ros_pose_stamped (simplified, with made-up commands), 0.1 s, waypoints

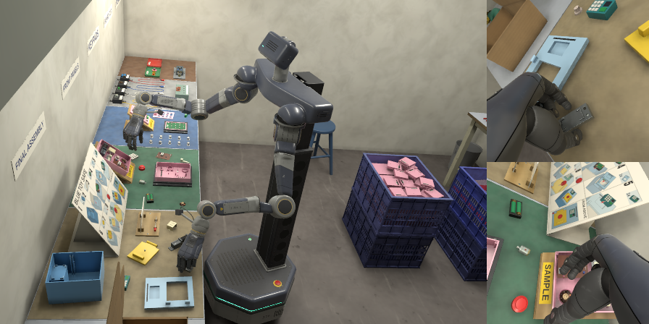R 587 -298 149, 0 0 -100, 63 78 0, 57, tips 15 -10 124, 21 62 126, 4 62 126, -10 40 66, -21 38 62. L 549 390 15, 1 0 -100, -73 -68 0, 20, tips 15 -22 124, 15 -70 125, 6 -44 74, -10 -40 66, -22 -39 60. Base. Camera 963 1493 1255, -41 -74 -53, -91 40 13
right_pose: {position: {x: 0.5866, y: -0.2983, z: 0.1488}, orientation: {x: -0.334, y: -0.943, z: 0.000, w: 0.001}}
right_gripper: {position: 0.0571}
right_thumb: {thumb_x: 0.0151, thumb_y: -0.0101, thumb_z: 0.1236}
right_index: {index_x: 0.0209, index_y: 0.0618, index_z: 0.1255}
right_middle: {middle_x: 0.0043, middle_y: 0.0622, middle_z: 0.1255}
right_ring: {ring_x: -0.0100, ring_y: 0.0400, ring_z: 0.0661}
right_little: {little_x: -0.0212, little_y: 0.0377, little_z: 0.0621}
left_pose: {position: {x: 0.5489, y: 0.3903, z: 0.0147}, orientation: {x: -0.916, y: 0.401, z: -0.003, w: 0.001}}
left_gripper: {position: 0.0199}
left_thumb: {thumb_x: 0.0145, thumb_y: -0.0221, thumb_z: 0.1243}
left_index: {index_x: 0.0151, index_y: -0.0703, index_z: 0.1254}
left_middle: {middle_x: 0.0062, middle_y: -0.0435, middle_z: 0.0743}
left_ring: {ring_x: -0.0098, ring_y: -0.0402, ring_z: 0.0661}
left_little: {little_x: -0.0217, little_y: -0.0393, little_z: 0.0597}
base: {forward: 0.0000, left: 0.0000, turn_left: 0.000}

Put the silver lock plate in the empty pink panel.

right_pose: {position: {x: 0.5873, y: -0.2973, z: 0.1485}, orientation: {x: -0.340, y: -0.941, z: 0.001, w: 0.001}}
right_gripper: {position: 0.0575}
right_thumb: {thumb_x: 0.0149, thumb_y: -0.0120, thumb_z: 0.1231}
right_index: {index_x: 0.0207, index_y: 0.0621, index_z: 0.1259}
right_ring: {ring_x: -0.0103, ring_y: 0.0400, ring_z: 0.0660}
right_little: {little_x: -0.0214, little_y: 0.0382, little_z: 0.0619}
left_pose: {position: {x: 0.5478, y: 0.3906, z: 0.0126}, orientation: {x: -0.915, y: 0.404, z: -0.001, w: 0.002}}
left_gripper: {position: 0.0198}
left_thumb: {thumb_x: 0.0146, thumb_y: -0.0220, thumb_z: 0.1243}
left_index: {index_x: 0.0149, index_y: -0.0710, index_z: 0.1255}
left_middle: {middle_x: 0.0061, middle_y: -0.0436, middle_z: 0.0739}
left_ring: {ring_x: -0.0098, ring_y: -0.0402, ring_z: 0.0662}
left_little: {little_x: -0.0215, little_y: -0.0393, little_z: 0.0597}
base: {forward: -0.0001, left: -0.0008, turn_left: 0.000}
